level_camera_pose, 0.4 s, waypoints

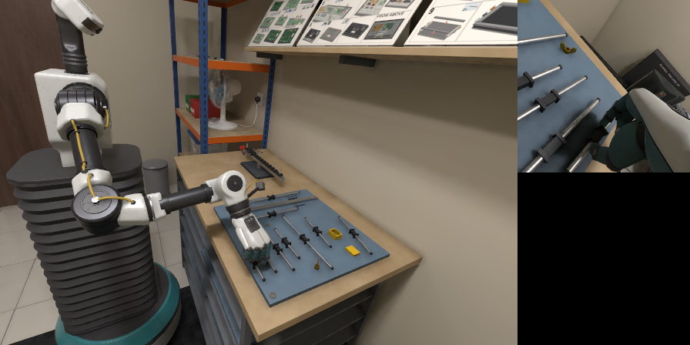R 34 507 509, 0 100 0, 70 0 -71, 15, tips 15 25 124, 15 67 125, 7 44 63, -10 41 57, -22 41 52. Base. Camera 542, 4 42 91, 100 -9 0
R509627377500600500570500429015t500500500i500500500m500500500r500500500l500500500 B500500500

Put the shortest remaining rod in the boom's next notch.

R509619385500600500575500433000t501512497i502488497m500501499r499502499l500501499
